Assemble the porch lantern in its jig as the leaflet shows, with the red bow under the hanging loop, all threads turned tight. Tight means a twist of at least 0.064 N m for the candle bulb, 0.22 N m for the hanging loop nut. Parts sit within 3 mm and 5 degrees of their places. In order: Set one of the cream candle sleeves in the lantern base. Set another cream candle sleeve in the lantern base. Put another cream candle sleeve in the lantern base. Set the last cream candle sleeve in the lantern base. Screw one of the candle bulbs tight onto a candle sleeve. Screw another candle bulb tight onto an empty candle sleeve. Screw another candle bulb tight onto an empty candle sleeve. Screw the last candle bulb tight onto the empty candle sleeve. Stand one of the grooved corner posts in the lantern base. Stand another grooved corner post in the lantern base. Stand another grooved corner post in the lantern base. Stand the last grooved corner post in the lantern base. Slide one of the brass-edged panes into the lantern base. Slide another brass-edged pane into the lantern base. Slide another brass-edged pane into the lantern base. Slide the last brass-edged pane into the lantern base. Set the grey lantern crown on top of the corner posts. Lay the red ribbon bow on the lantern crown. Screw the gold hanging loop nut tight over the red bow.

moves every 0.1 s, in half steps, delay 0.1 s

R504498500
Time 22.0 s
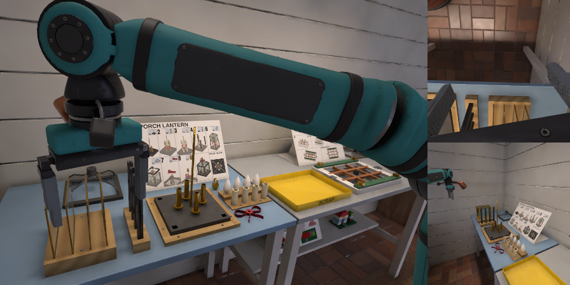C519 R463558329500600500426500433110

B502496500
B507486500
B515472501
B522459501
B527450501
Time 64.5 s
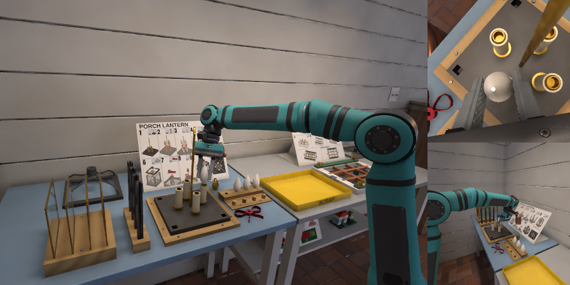C519 R499605454485587453404499528031

R500498504498642498500
R500498504498638498500
R502498504500626498500
R504498504498612498500
R504498502498578500500
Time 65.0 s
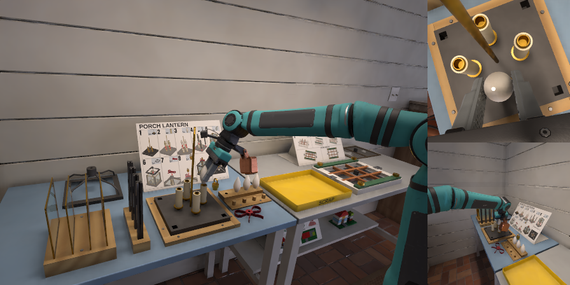C519 R498605455452587489474499597031

R504498500498540500510
R504498498498486500500
R504498496498440498500
R504498496498404500500
R502498494498382500500
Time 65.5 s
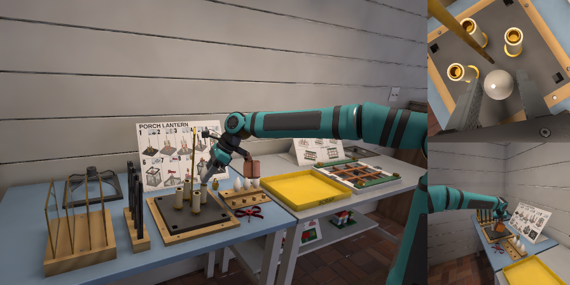C519 R498605455452587491479499598041

R504498494498368500500
R504498494500360500500
R506498496500356500500
R508498495500356500500
R508498497498356498500
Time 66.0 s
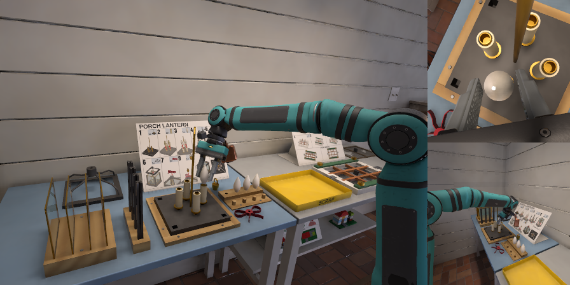C519 R499605454483588455406499534041

R508498497498356498500
R506496500498374498500
R504496500498418500500
R504496498500482500486
R502498498500554500500
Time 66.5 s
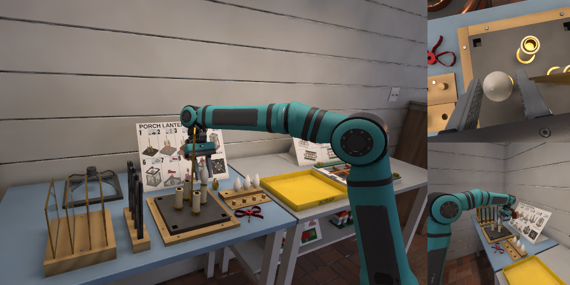C519 R500605454525587458415499448041

R500498498500608500500
R498498498500638500500
R498498500500646498500
R498498500500646498495
R498498502500644498500
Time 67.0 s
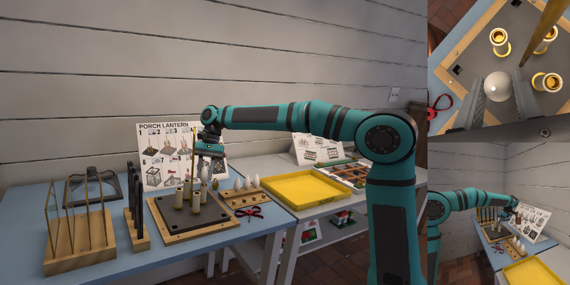C519 R499605454485587453404499528031

R498498502500642498500
R500498504498638498500
R502498504498626498500
R502498502498612500500
R504498500498578500500
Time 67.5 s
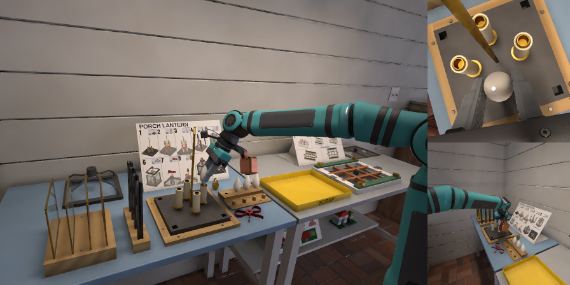C519 R498605455452587489474499597031

R504498500498542500500
hold
hold
R504498498498502500500
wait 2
R504498496498466500510
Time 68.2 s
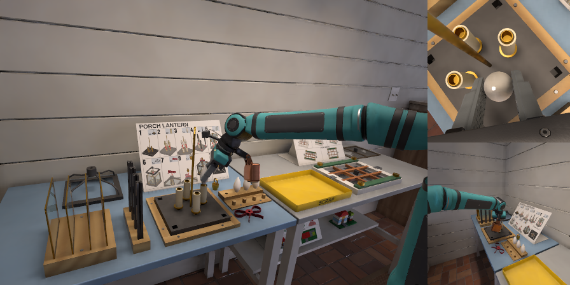C519 R498605455451587501501499600031

R504498496498430498500
R504498496498394498500
R502498496498378500500
R504498496498366500500
R506498494498360500500
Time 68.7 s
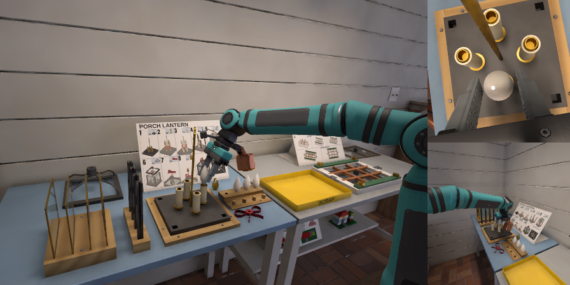C519 R498605454460587472442499581041

R508498495498356500500
R508498495498356500500
R508498497498356500500
R508498497500356498500
R506498500500382498500
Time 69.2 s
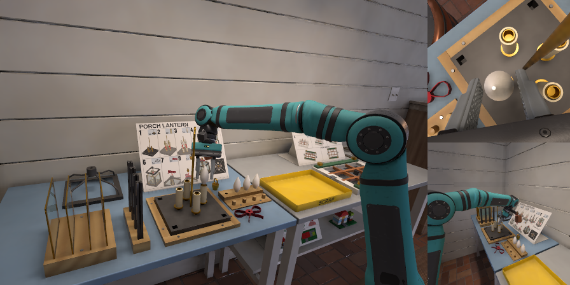C519 R500605454506587452401499487041

R504496500498428498500
R502496500498498500486
R502498500500568500500
R500498498500618500500
R498498498500640500500
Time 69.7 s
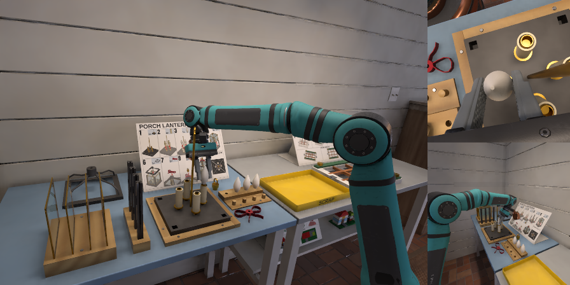C519 R500605454515587454405499468031

R498498500500646500500
R496498500500646498495
R498498502500644498500
R498498502498640498500
R500498502498634500500
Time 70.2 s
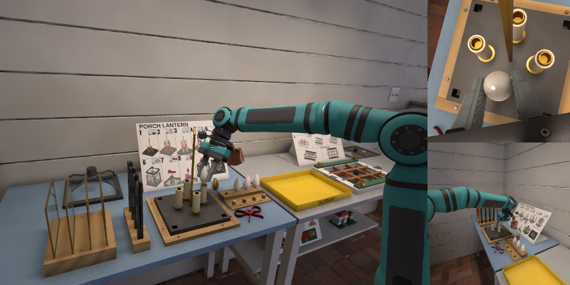C519 R498605454465587465428499569031

R500498502498624500500
R502498502498608500500
R502498500498570500500
R502498500498528500510
R504498498498474498500
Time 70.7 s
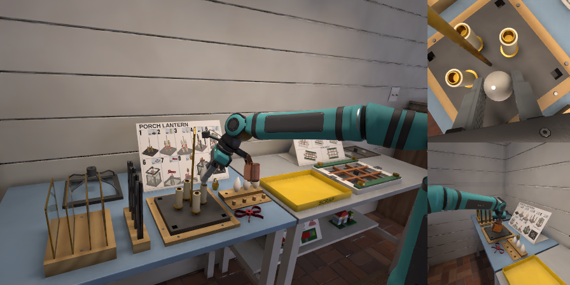C519 R498605455450587501499498600031

R504498496498432498500
R504498496498398498500
R502498494498378500500
R504498494498366500500
R506498494498360500500
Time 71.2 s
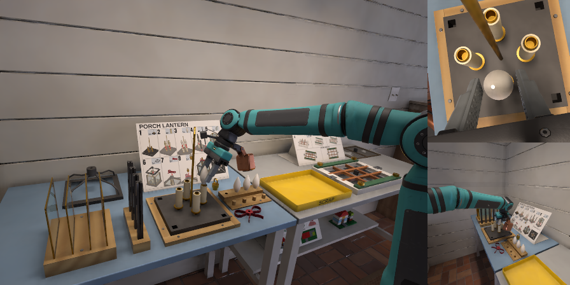C519 R498605454460588472442499582041

R508496495498356500500
R508498497498356500500
R508498497500356500500
R508498497500356500500
R506496498500382498500
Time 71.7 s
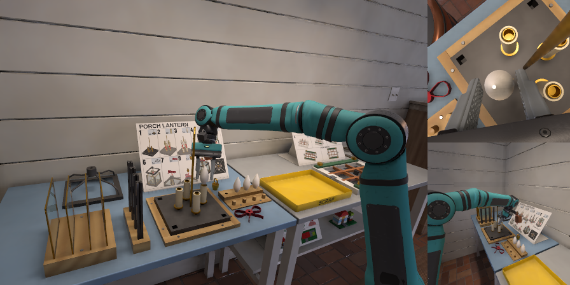C519 R500605454505588452401499487041

R504496500498428498500
R502498498498498498486
R502498500500568500500
R498498498500616500500
R498498500500640500500
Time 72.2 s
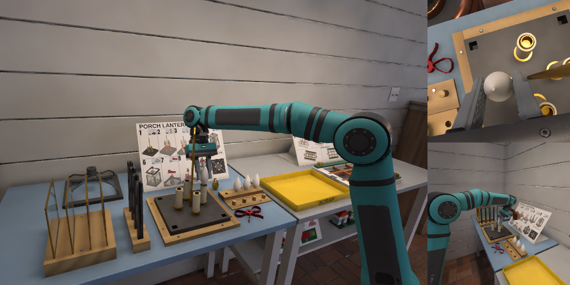C519 R500605454515587453405499468031

R498498500500646500495
R498498502500646498500
R498498502500644498500
R498498502498642498500
R500498504498636498500
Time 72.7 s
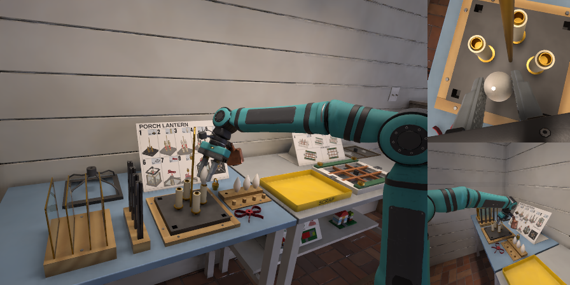C519 R498605454465587465428499569031

R502500504498624498500
R502498502498606498500
R504498500498570500500
R504498498498530500510
R504498498498476500500
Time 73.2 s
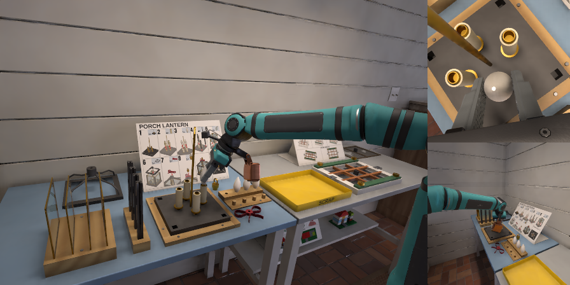C519 R498605455451587501499498600032

R504498496498432498500
R502500496498398498500
R502498494498378500500
R504498494498366500500
R506496496498360500500
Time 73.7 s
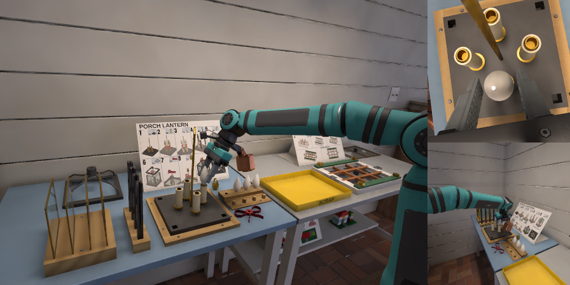C519 R498606454460587472442499582041

R508498495498356500500
R508498497498356500500
R508498497500356500500
R508498497500356500500
R506496500500382498500
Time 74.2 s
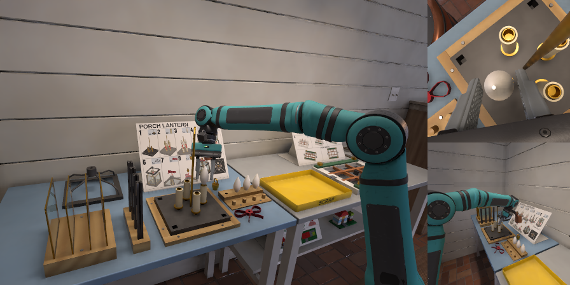C519 R500606454506588452401499487041

R504496500498428498500
R502496498498498498486
R502498498500568500500
R500498498500616500500
R498498500500640500500
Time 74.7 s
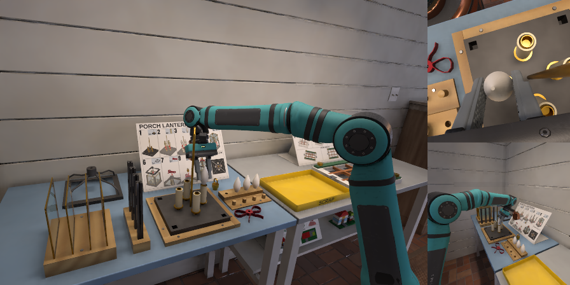C519 R500606454515587454405499468031

R498498500500646500495
R498498500500646498500
R498498502500644498500
R498498502498642498500
R500498504498636498500
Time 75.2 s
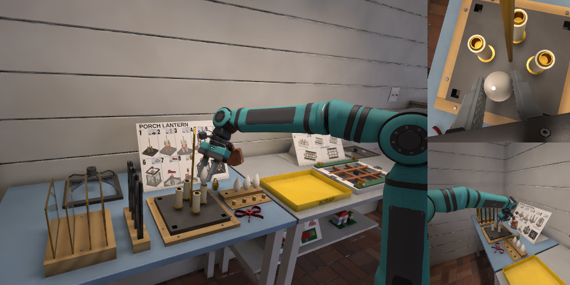C519 R498606454465587465428499569031

R502500504498624498500
R502498502498606498500
R504498500498572500500
hold
R504498498
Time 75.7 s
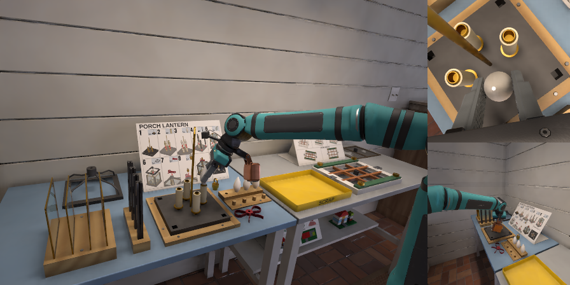C519 R498606455451587501499498600031

hold
hold
R504498498498466498510
R504498496498430498500
R504500496498396498500
R504498496498378500500
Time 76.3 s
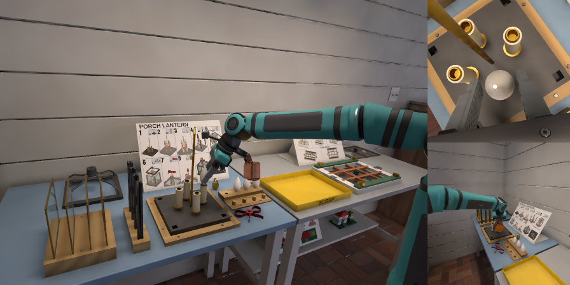C519 R498606455452587493484499599041

R504498494498366500500
R506496494498360500500
R506498496498358500500
R508498497498356500500
R508498497498356500500
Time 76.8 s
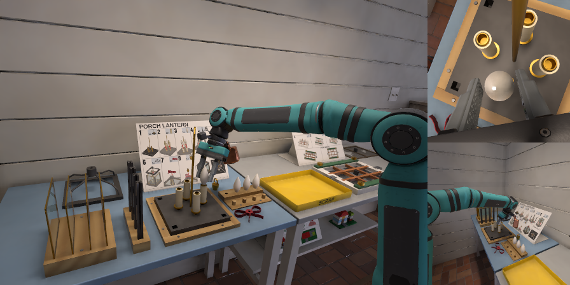C519 R499606454480588456409499540041

R508498497500354500500
R506496500500382498500
R504496500500428498500
R502496500498500498486
R502498498498568500500
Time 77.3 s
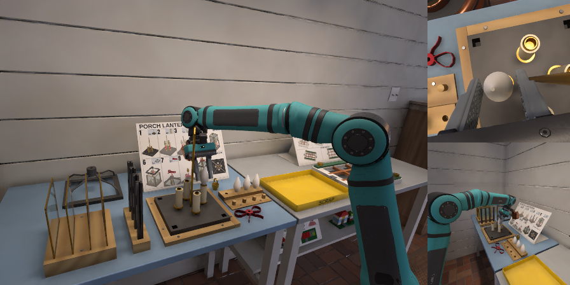C519 R500606454525587458414500449041

R500498498500616500500
R498498500500640500500
R498498500500646500500
R498498502500646500495
R498498502500644498500
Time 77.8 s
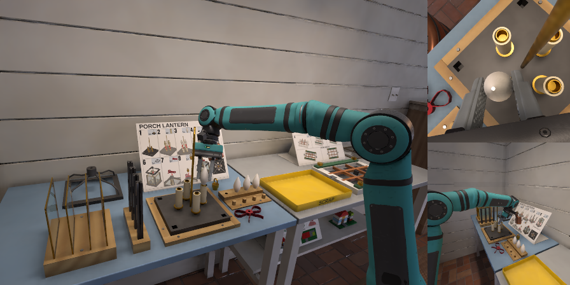C519 R499606454489587452402499521031

R498500502498642498500
R500500504498636498500
R502500504498624498500
R504500502498608498500
R504498500498572500500
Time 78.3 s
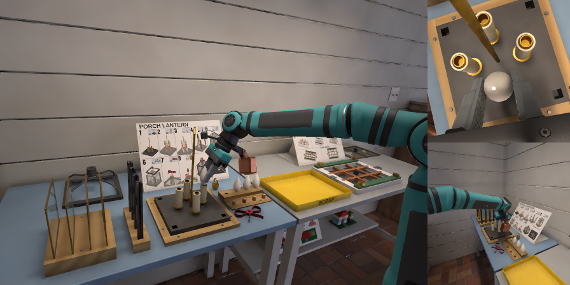C519 R498606455453587486470498595031

R504498498496530500510
R504498496496474498500
R504498496498432498500
R504500496498398498500
R504498496498378500500
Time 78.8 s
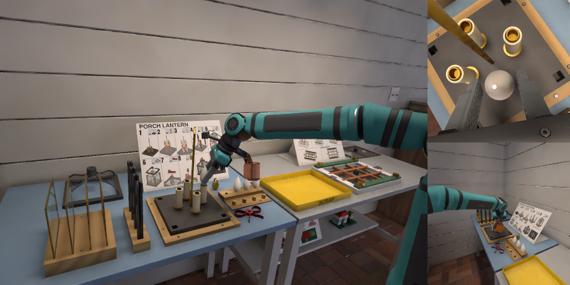C519 R498606455452587493484499599041

R504498494498366500500
R506498496498360502500
R506498496500356500500
R508498497500356500500
R508496497500354500500
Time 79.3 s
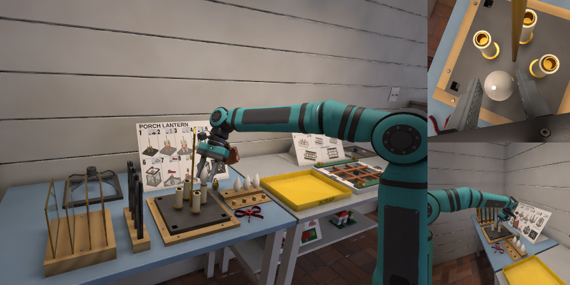C519 R499606454480587456409499541041

R508498497498356498500
R506498500498382498500
R504498500498430498500
R502496498500498500486
R502496498500568500500
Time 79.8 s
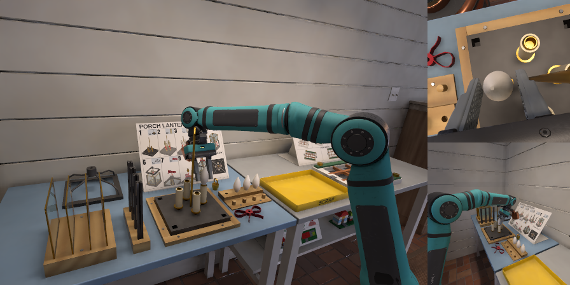C519 R500606454525587458414499449041

R500498498500616500500
R498498498500640500500
R498498500500646498495
R498498500500646498500
R498498502500644498500
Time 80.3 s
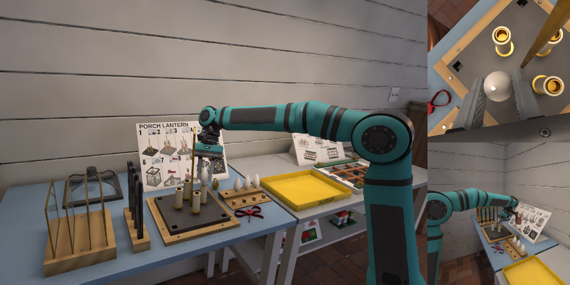C519 R499606454488587452402499522031

R498498502500642498500
R500498504498636498500
R500498504498624500500
R502498502498606500500
R502498500498570500500
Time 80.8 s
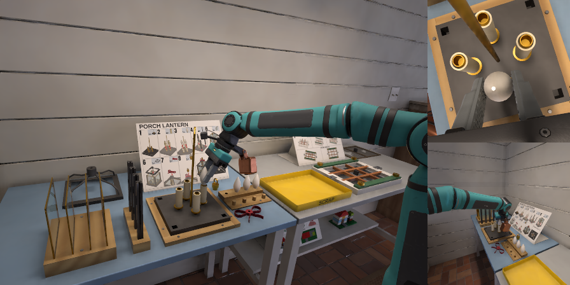C519 R498606455453587486470499595031

R504498498498530500510
R504498496496476500500
R504498496498432498500
R502498498498398498500
R502498496498378500500
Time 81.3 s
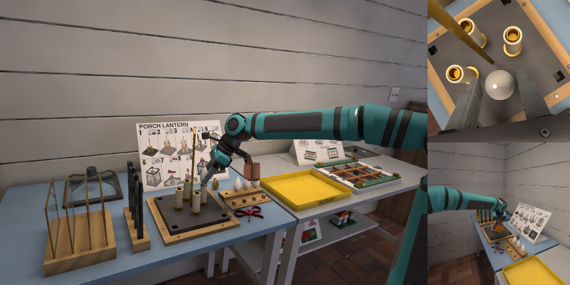C519 R498606455452587493484499599041

R504498494498366500500
R506498494498360500500
R508498495500356500500
R508498497498356500500
R508498497498356500500
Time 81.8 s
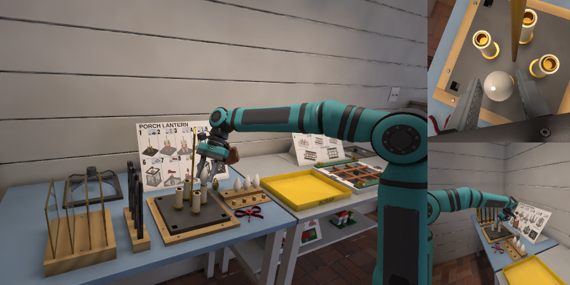C519 R499606454480588456409499540041

R508498497498356498500
R506496500500382498500
R504496500500428498500
R502496498500498500486
R502498498500568500500
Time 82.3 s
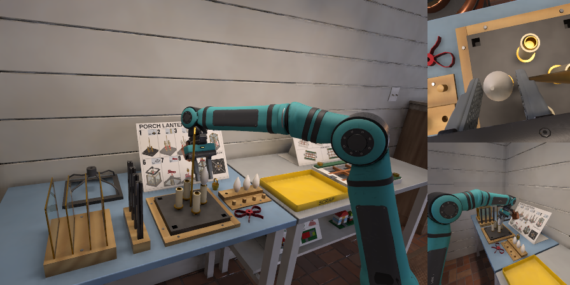C519 R500606454525587458414500449041

R498498498500616502500
R498498498500640500500
R498498500500646500495
R498498500500646498500
R498498502498644498500
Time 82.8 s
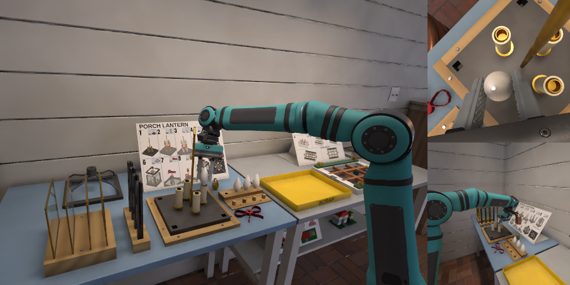C519 R499606454488587453402499522031

R498500502498642498500
R500500504498636498500
R502500502498624498500
R502500502498606498500
R504498500498570500500
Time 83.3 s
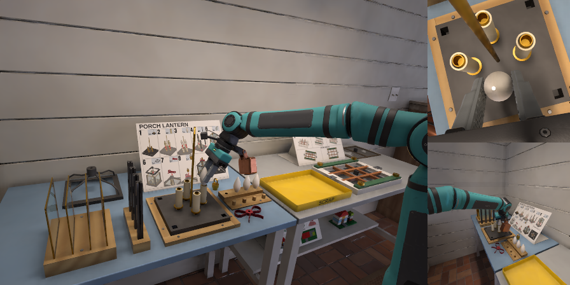C519 R498606455453587486470498595031

R504498500498536500500
R504498498
hold
hold
R504498498498468500510
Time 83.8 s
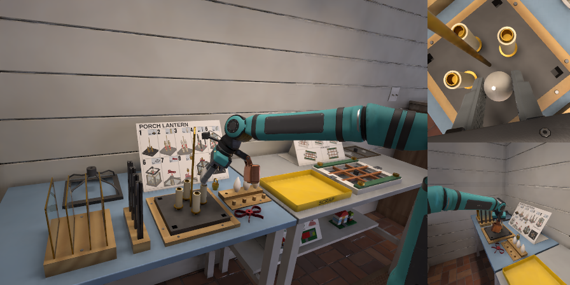C519 R498606455451587501500499600031

R504498496498432498500
R504498496498400498500
R502500496498388500500
R504498496498384500500
R506498496498382500500
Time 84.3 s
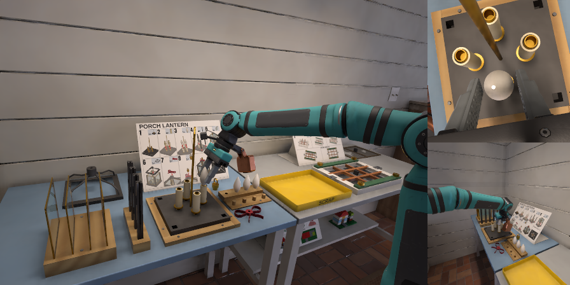C519 R499606454459587474445499584041

R506498496500382500500
R506498496498388500500
R504498496498422500500
R502496498498468500486
R502496498500530500500
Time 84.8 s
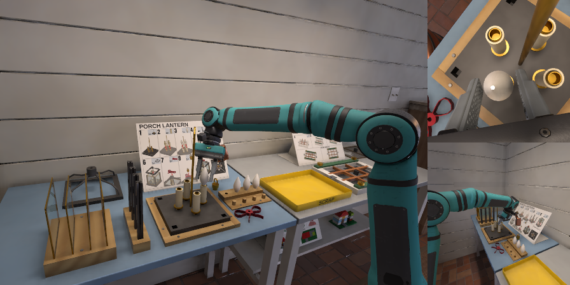C519 R499607454489587452402500521041

R500496500500578500500
R500496500500608500500
R500496502500618500500
R500496504500620500494
R502496506500620498500
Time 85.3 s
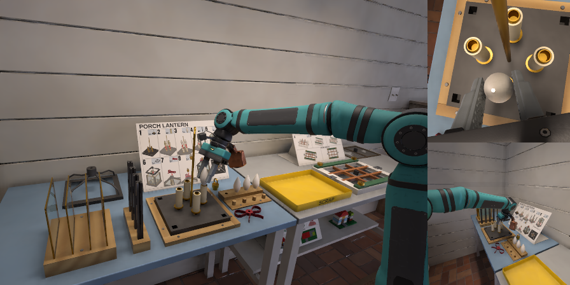C519 R498607454463587467432499573032

R502496506500614498500
R504496504500604500500
R502496502500570500500
R504496500500538502500
R504496500498512500500
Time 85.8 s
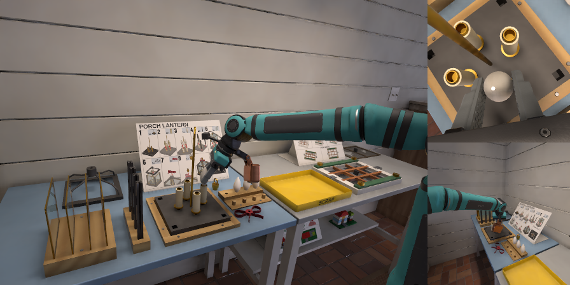C519 R498607455451587500498499600031

hold
hold
R504496498500502500511
hold
R502496500
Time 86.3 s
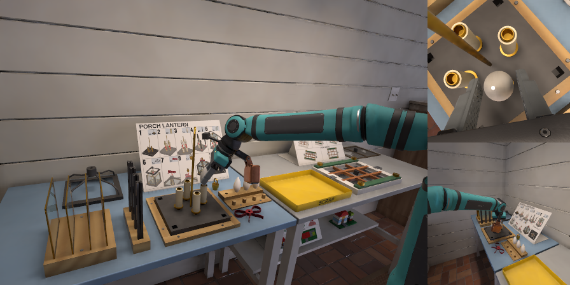C519 R498606455451587501500499600042

hold
R504496502
R522482498
R546468499500498500500
R571458509500492500500
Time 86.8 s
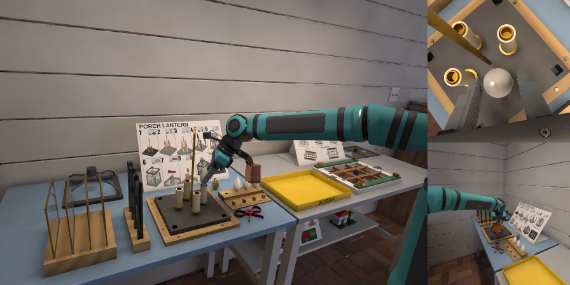C519 R500605455451587501501499600042

R588462524500482498503
R594482550500464498500
R591504572500448498500
R590522588500436498500
R591528594500434498500
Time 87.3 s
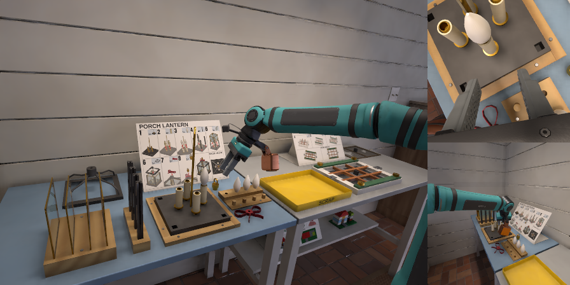C519 R518601464452587490478499598045

R593528594500434498500
R593526592502434498500
R593526594502432496500
R595528594502432496500
R595528596502432496500
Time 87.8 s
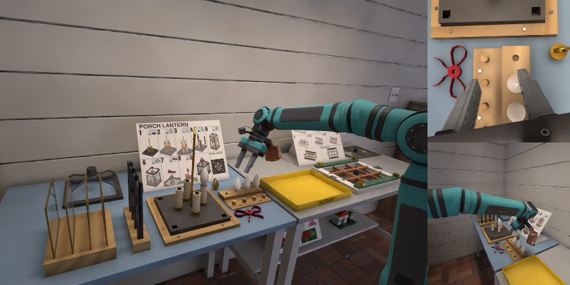C519 R538607484464588469433499574045

R593528594502434498500
R586526586502438498500
R575528573502446498500
R551534543502462498500
R527538516502478498500
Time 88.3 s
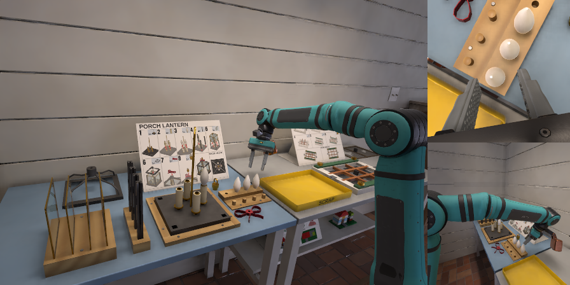C519 R557613503483589457407499537045

R508528497
R502514494
hold
hold
hold
hold
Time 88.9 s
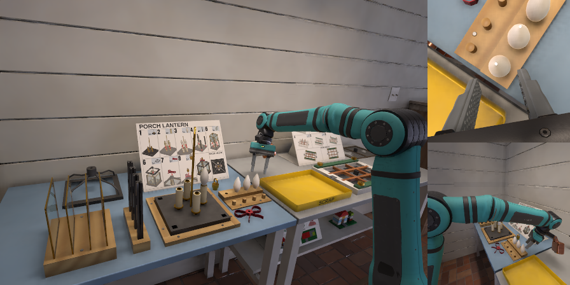C519 R559618504486589457405500531045

hold
R498498496
hold
R498498496
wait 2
R497514490
R495528482
